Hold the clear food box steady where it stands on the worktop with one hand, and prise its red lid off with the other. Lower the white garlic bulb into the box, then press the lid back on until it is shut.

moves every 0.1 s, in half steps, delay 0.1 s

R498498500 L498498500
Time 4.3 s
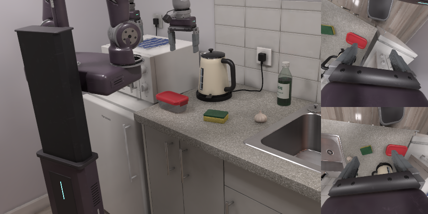C522 R512595620500600500416500554094e466490599 L456592662499600500416499554094e402492651

R498506498500496500500 L498504500500502498500
R500518496500490500500 L496510502500506498500
R506536494500476498500 L496522504500512496500
R516552495502458492500 L496534506502520492497
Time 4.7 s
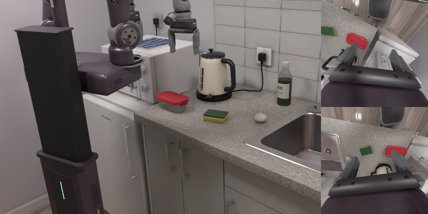C522 R512598619500600500413500549094e468490600 L456593662500600500418500557094e402492651

R526562495503442486500 L499546510505530486500
R530564498501430480500 L505552512507540482494
R534562500499424474500e545528514 L509554510511546477500e512506505
R534556504500422470500 L513552511515550475493
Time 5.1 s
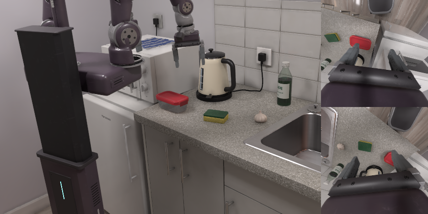C522 R518611619509600503401509507094e478494603 L457603664510599502434505575085e405494652

R534552506496420468500 L517548511519552473500
R534546504492424468500 L517544511521552473494
R532542506488424467500 L519540511523552475500
R532540506484426465500 L519536511527552475493
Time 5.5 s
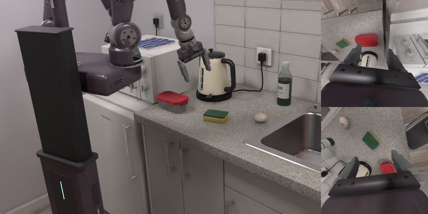C522 R526623620527596510416529453094e488501606 L461614666531595508468503595072e410497654

R527536511484424465500 L517534511531550476500
R521532517486424469500 L518532509533548478494
R515528523489424471500 L518530505533548480500
R511526529491422472500 L518530503535548480493
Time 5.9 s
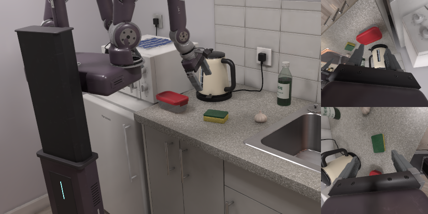C522 R532631622541589519462535415094e497510608 L465621668549586512503484599059e418503656

R506524534496422470500 L520528501535548480500
R502522538500424468500 L518528499537546480494
R496520544506424466500 L518528497539544478500
R492516548512424465500 L518526495539544476494
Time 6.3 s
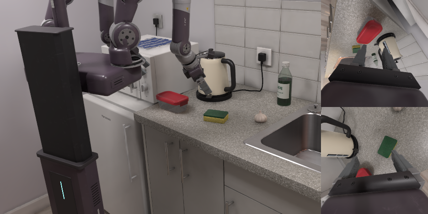C522 R534636630543581540520534408094e505519606 L470628668565575513531458585046e428513659

R487512549518424463500 L518526493539542476500
R483508549522428461500 L518526491539540474495
R476506547526432461500 L518526491541536472500
R468504546530432461500 L519528489542534468500
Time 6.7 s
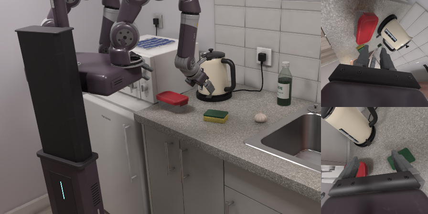C522 R531639640533564570572531438094e513532600 L474634666581558510543430557035e437529663

R460506540530430463500 L519530485542532464500
R450514534528428467500 L519534483542530462500
R439524523523424473500 L515542479532524466500
R431536511519422477500 L511556475519520473500
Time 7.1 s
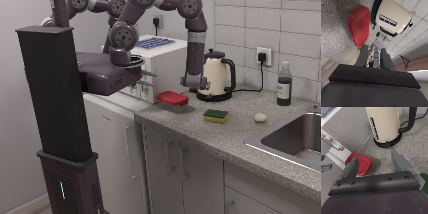C522 R523642648505542590598517487094e517547595 L479640663594534504532408524035e443552667

R432552501513422479500 L509566472509516480500
R436566493509424478500 L507568472501514488500
R454574492505446484500 L505560476496512492500
R476576495500474494500 L505550480498510494500
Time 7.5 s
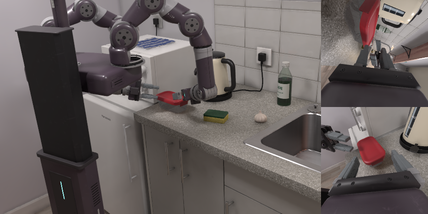C522 R510654648461536585591501541094e518564597 L481654658598521495522404516035e444574667

R492564500498494498500e488566503 L503536486498506496500e465534484
R498540500 L501520490498504498500
R496518498 L498508494
R498508500 L498506496
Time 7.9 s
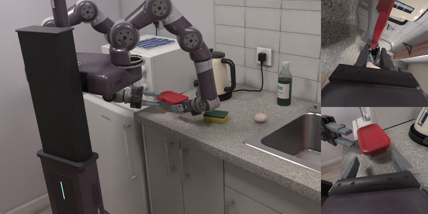C522 R509666648457537582589500547094e516578598 L482661655598518491519403517035e439583665

R502504500 L500502500500500500500
R500502500
hold
hold
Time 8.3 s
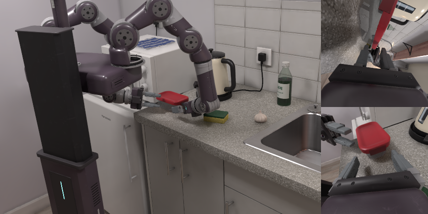C522 R509667648457537582589500546094e516579598 L483661655598518491519403517035e439584665

L496498498
hold
hold
R496496500
hold
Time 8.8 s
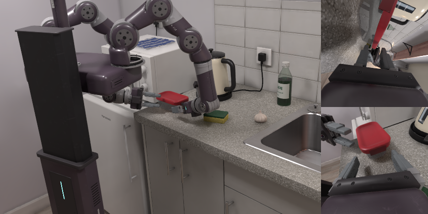C522 R509667648457538582589500546094e516579598 L483661655598518491519403517035e439584665

hold
R496498500 L498498500502500498500
R495502510 L502500500504500496500
R493506522 L504502502506500492500
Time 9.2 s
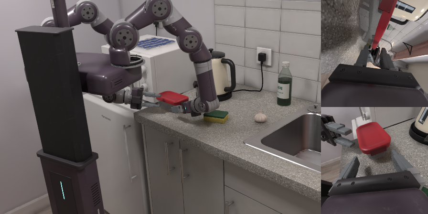C522 R508667648457537582589500546094e516579598 L483661655598517491519403516035e439584665

R490510530 L506502502509500488500
R488512535 L506502504511500489500
R484512535 L508500502511500489500
R480510533 L508500502509500488500
